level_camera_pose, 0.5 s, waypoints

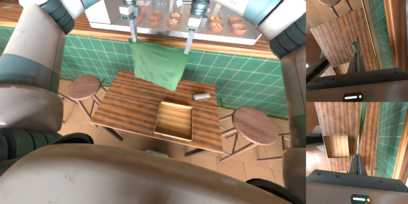R 186 330 540, 0 100 0, 39 0 92, 2. L -111 330 667, 0 100 0, 39 0 92, 2. Base. Camera 1542, 0 85 53, 100 0 0
R547582385500600500539500592002 L472582417500600500539500592002 B500500500

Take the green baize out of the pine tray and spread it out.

R547582385500600500539500592000 L472583416500600500539500592005
